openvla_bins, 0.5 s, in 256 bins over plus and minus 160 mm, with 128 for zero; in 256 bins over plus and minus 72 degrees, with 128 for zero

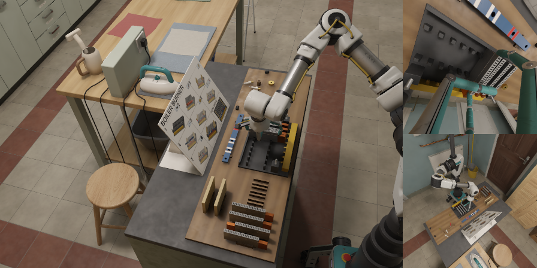R 245 19 1478, 20 42 89, 26 -89 37, 122, tips 0 53 154, 65 36 201, -65 37 201. Base. Camera 1202, -7 -67 -74

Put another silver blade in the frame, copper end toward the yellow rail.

129 133 133 129 127 130 155 128 128 128 128 128 128 128 128 128 128 128 128
